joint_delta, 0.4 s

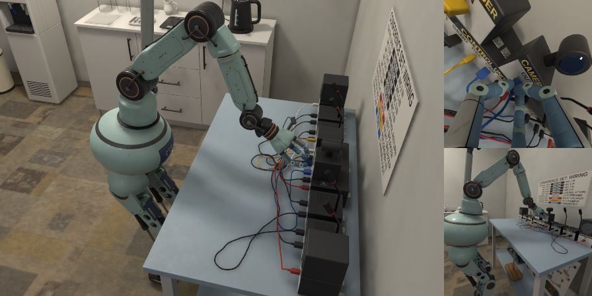R joints 7 34 116 -9 -33 67, 622 -65 138, 82 -3 -57, 24 -89 39, 7, tips 0 -16 145, 0 0 139, -14 11 147. Torso joints 286. Base. Camera 596 -1158 1027, -20 76 -62, 97 25 0

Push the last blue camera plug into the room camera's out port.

R499508484500506501493t500519490i491495494m523480483 B500500500
